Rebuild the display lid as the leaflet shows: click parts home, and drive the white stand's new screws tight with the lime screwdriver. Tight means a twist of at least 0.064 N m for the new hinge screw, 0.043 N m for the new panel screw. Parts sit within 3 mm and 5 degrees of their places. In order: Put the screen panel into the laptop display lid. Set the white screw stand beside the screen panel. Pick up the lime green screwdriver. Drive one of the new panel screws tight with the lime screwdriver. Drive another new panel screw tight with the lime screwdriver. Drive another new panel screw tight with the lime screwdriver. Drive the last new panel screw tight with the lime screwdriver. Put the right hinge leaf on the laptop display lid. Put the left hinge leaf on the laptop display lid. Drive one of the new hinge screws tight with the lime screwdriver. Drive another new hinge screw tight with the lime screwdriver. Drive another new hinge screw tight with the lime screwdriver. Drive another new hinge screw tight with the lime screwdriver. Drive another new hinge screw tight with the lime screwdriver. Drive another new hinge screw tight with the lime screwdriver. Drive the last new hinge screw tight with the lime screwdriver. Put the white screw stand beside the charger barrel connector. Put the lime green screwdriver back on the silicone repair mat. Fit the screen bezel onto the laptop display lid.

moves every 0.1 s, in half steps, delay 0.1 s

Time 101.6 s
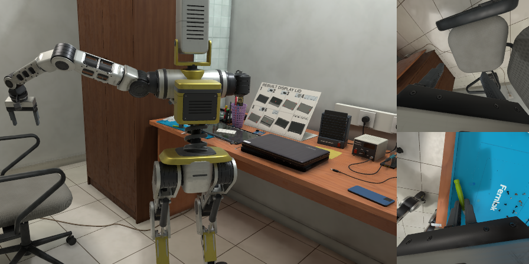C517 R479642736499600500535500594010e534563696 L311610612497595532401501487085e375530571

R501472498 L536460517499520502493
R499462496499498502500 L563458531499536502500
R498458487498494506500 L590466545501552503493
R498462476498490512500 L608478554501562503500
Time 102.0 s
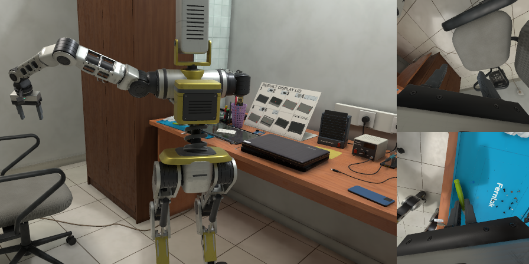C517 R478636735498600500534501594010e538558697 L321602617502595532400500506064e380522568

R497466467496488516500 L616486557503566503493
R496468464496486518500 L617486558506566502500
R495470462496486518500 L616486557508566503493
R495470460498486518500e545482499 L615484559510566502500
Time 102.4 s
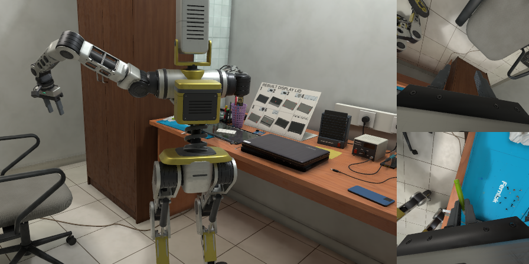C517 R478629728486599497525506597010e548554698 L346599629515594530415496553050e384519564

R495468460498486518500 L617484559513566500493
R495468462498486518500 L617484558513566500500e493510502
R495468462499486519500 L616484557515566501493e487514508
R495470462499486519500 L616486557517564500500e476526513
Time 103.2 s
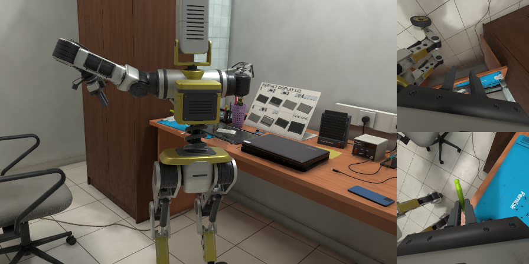C517 R476615711460591491501510599010e566551695 L396592654540588526495474596030e375531571

R498478471499492515500 L583488541520544499500
R498486482499494508500 L554492528513526498500e476554538
R498488487500496506500 L539494521511520500500e482546532
R498490489502496507500 L536496517510518497500e487536529
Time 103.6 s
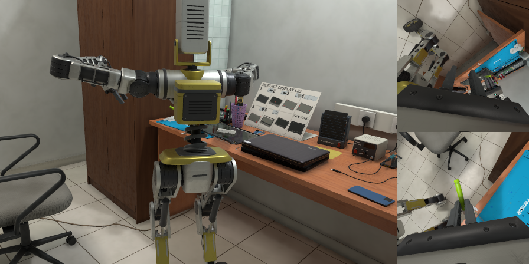C517 R475610706453587488494510599010e570551694 L412589662547585524523462589030e369544580

R498490489502496507500 L534494517510518497500e494504528
R498490487500496506500 L537492520511520500500e502456529
R499482478500492511500 L562488533519532501500e517404553
R498474470503490516500 L595486549529546498500e524400585
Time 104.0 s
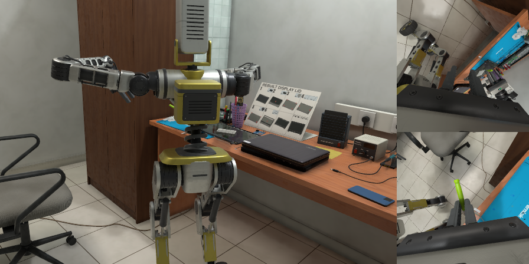C517 R475608703449585487491509599010e573552693 L421588666552583523537455581030e369535588

R497468463503488520500 L615484559534554495500
R495466460503488520500 L617482559536556496500
R495466462503488520500 L614482556538554495500
R496468464504490518500 L606482553538550495500
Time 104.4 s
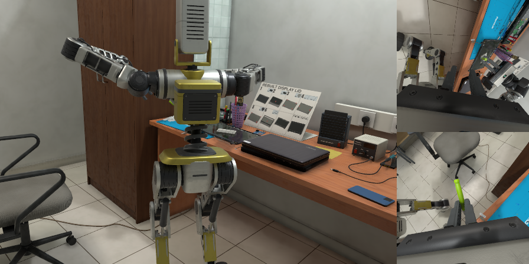C517 R474601695438577485481504598010e579553691 L445585678562577519562438548030e375524611

R498476471503492516500 L582486543532538495500
R498486482500494511500 L556490529521524495500
R499492491 L527494514511512498500
L509498505
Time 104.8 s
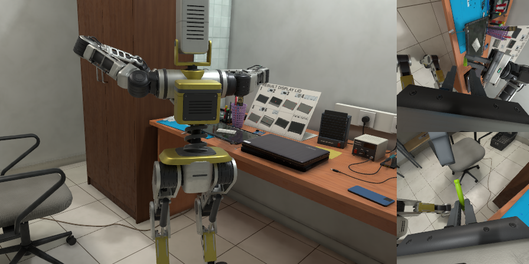C517 R473597690432571483476500597010e582554689 L461582686568571517569430518030e379524623

hold
hold
hold
L504506501501500496500
L511514504503500492500
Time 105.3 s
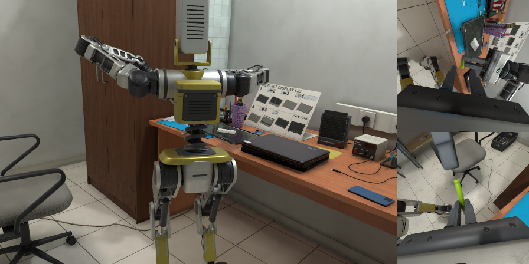C517 R473596689432571482476500597010e582554689 L461582686569571517569429517030e379524624

L523526506501500492500
L533532508500500494500
L535532509501500496500
L531528509
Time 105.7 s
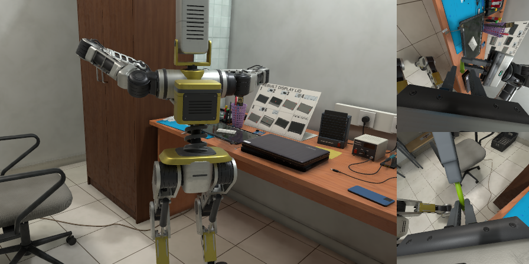C517 R473596689432571482476500597010e582554689 L467588688572567518565426516030e381527630

L521520506
L512512502
L504506499
L502502501
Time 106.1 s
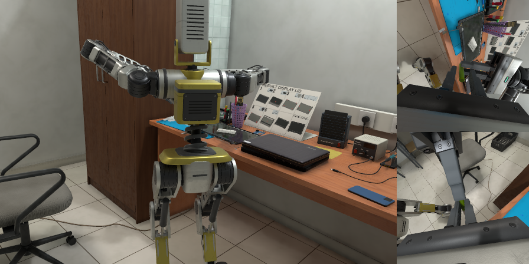C517 R473596689432571482476500597010e582554689 L471592689572567518565425516030e382528633

hold
hold
L500500500500500500470
hold
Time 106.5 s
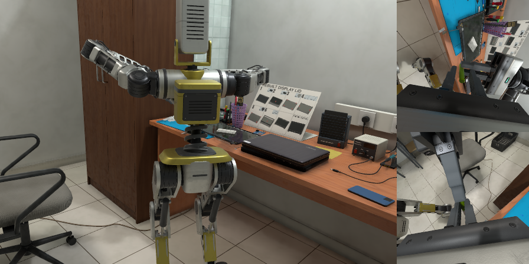C517 R473596689432571482476500597010e582554689 L471592689572566518565425516028e383528634

hold
hold
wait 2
R498502499500500500520
hold
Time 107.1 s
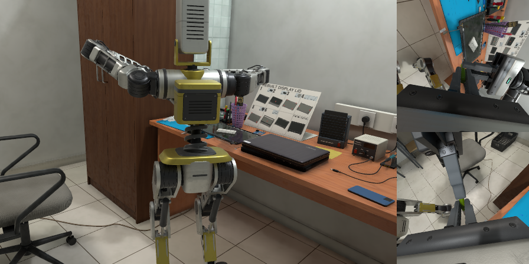C517 R474596689432571483476500597010e583554689 L471592689572567518565426516010e383528634

hold
hold
R502498501
R504496501
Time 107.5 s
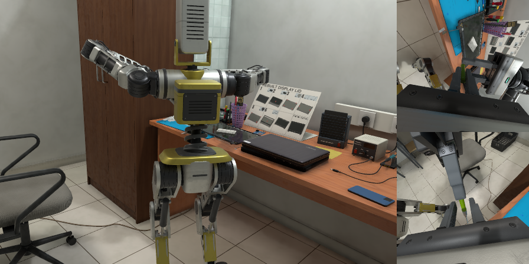C517 R473596689432571482476500597030e582554689 L471592689573566518564425516010e383528634

R514486503
R526474505
R537462509
R543454511
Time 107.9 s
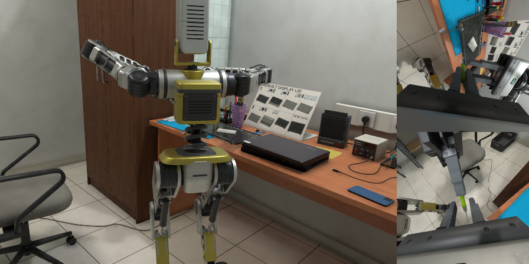C517 R479591691432571483476500597030e587553687 L471592689573566518564425516010e382528634

R541458511
R530470506
R516482504
R506494502500500500500
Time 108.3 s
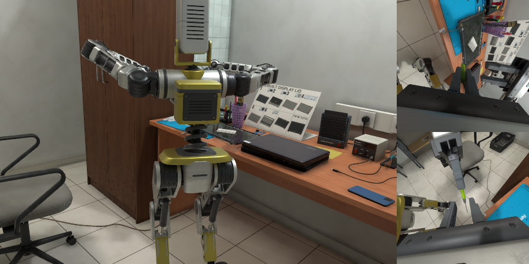C517 R485584692432571483476500597030e592551683 L471592689572566518565425516010e382528634

hold
R500500500
hold
L491502497497496501500
L474502489492492504500
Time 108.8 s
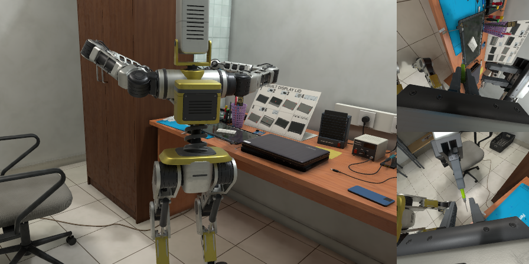C517 R485584692431571483476500597030e592551683 L471592689572567518565425516010e382527633

L449504477484486509500
L419508464473478516500
L399510455467472520500
L393510450467470522500
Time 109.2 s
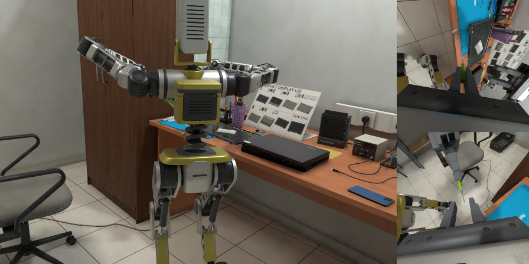C517 R485584692431571483476500597030e592551683 L458593683564575517567435536010e379522621

L388510451468468524500e497464427
Re501492498 L388510451470466525500e502466430
L388510451471462526500e504472431
L386510450473462526500e508474437
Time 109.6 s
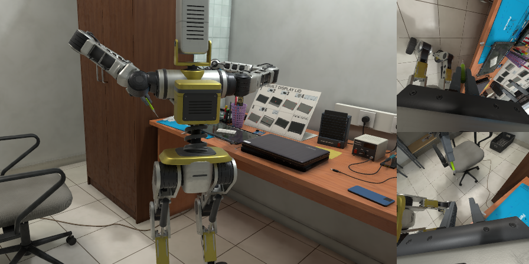C517 R485584692431571483476500597030e592550683 L434595673547587512563457564010e378516606

L386510450476462525500e512472443
L386508450478460526500e518470449
L385508448479460529500e524468458
L385508448481460529500e529468466
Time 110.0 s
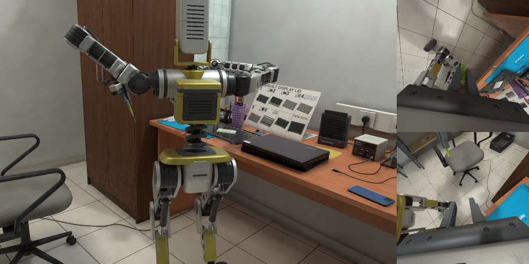C517 R485584692431571483476500597030e592550683 L410597662528596508546480586010e381511594

L386506450483458528500e522478468
L387506453486458527500e515488471
L404504459489466524500e510492478
L432502471493476519500e502500482
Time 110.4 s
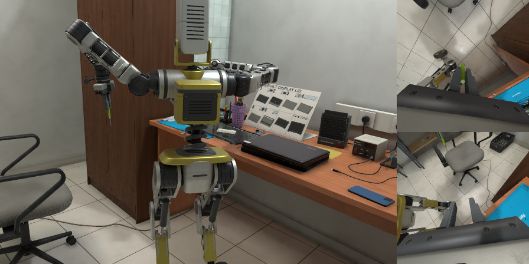C517 R485584692431571483476500597030e592550683 L386599651508600502521496598010e385508587

L459502483495486513500e496504488
L482502491498494506500
hold
hold
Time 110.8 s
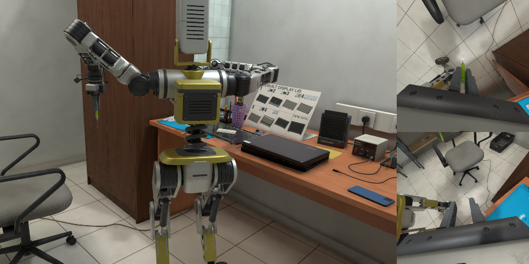C517 R485584692431571483476500597030e592550683 L379599648500600500512500599010e384509586

hold
Le492512493
Le475536480
Le465556473
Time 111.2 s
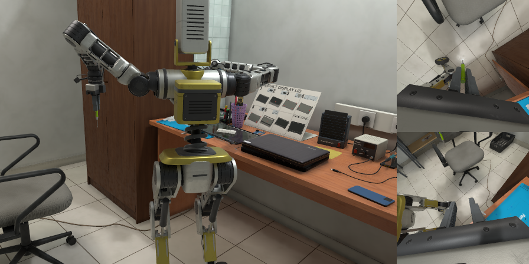C517 R485584692431571483476500597030e592550683 L379599648501600500512500599010e382512584

Le463566474
Le466570477
Le468572482
Le471574485
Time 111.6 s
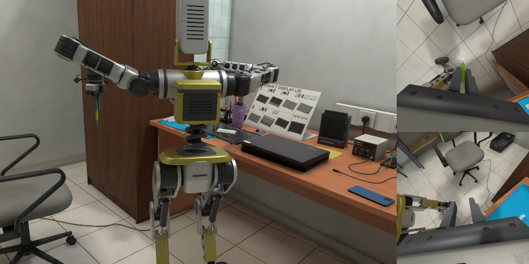C517 R485584692431571483476500597030e592550683 L379599648500600500512500599010e374527578

Le476572491
Le481568495
Le485560499
Le489552500
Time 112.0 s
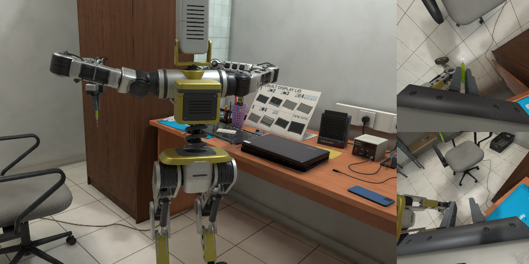C517 R485584692431571483476500597030e592550683 L379599648501600500512500599010e370541577

Le492542504
Le494534504
Le495530502
hold
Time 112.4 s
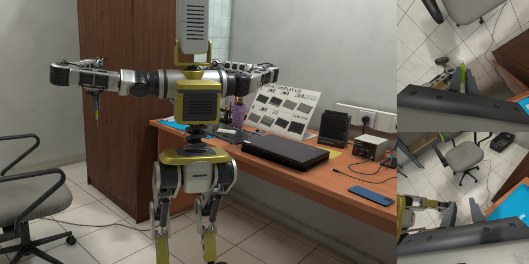C517 R485584692431571483476500597030e592550683 L379599648500600500512500599010e369549577

Le497516503
hold
Le497514503
hold
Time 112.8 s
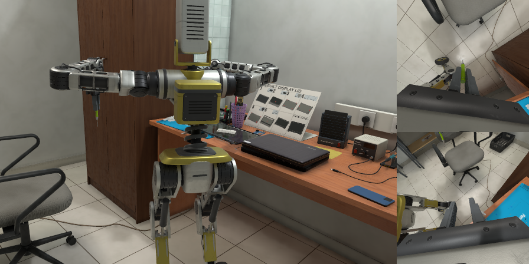C517 R485584692431571483476500597030e592550683 L379599648500600500512500599010e368552577

Le497512503
hold
Re499500502 Le499512502
hold
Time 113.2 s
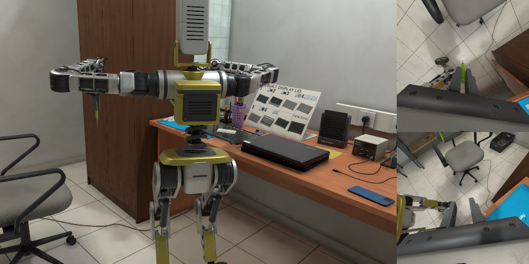C517 R485584692432571483476500597030e592551683 L379599648500600500512500599010e368554578

hold
Le497500501
Le497502501
hold
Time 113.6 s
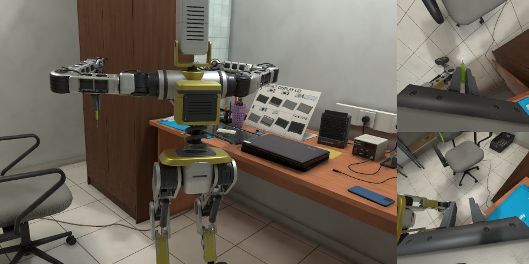C517 R485584692431571483476500597030e592551683 L379599648500600500512500599010e368555578

Le497502501
hold
Le497502501
hold
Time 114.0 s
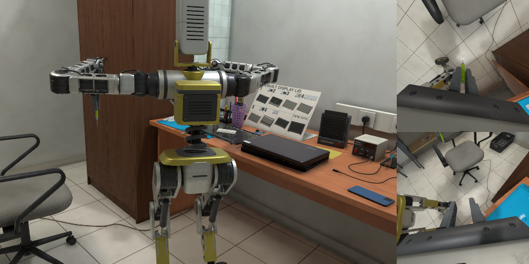C517 R485584692431571483476500597030e592551683 L379599648500600500512500599010e368555578

hold
hold
B500500497
B499500491
B498500483
